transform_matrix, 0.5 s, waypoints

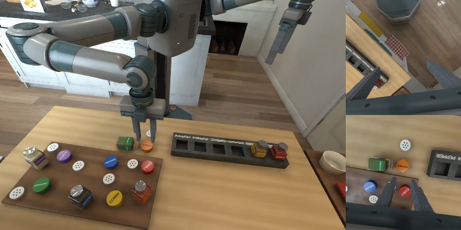R 391 -547 108, 0 0 -100, 82 57 0, 40. L 587 -17 318, 0 0 -100, 0 100 0, 128. Base. Camera 703 -800 593, -45 58 -68, 76 65 5
right matrix: -0.569 0.822 0.003 0.391 0.822 0.569 0.001 -0.547 -0.001 0.003 -1.000 0.108; gripper: 0.040
left matrix: -1.000 0.000 -0.003 0.587 0.000 1.000 0.002 -0.017 0.003 0.002 -1.000 0.318; gripper: 0.128
base: 0.000 0.000 0.000

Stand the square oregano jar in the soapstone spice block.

right matrix: -0.479 0.877 0.025 0.387 0.876 0.480 -0.045 -0.549 -0.051 0.001 -0.999 0.108; gripper: 0.059
left matrix: -1.000 0.000 -0.001 0.587 0.000 1.000 0.001 -0.017 0.001 0.001 -1.000 0.318
